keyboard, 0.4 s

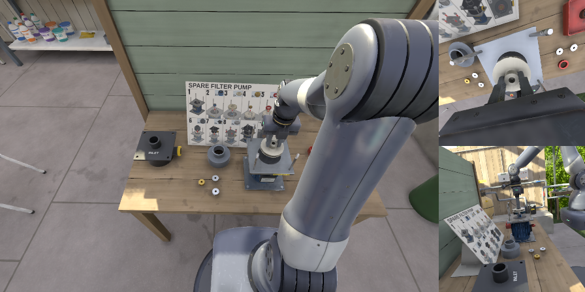R 195 574 429, -1 100 0, 100 1 -2, 29. Base. Camera 799, 0 81 59, 100 0 0

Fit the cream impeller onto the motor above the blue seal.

> f10 x29
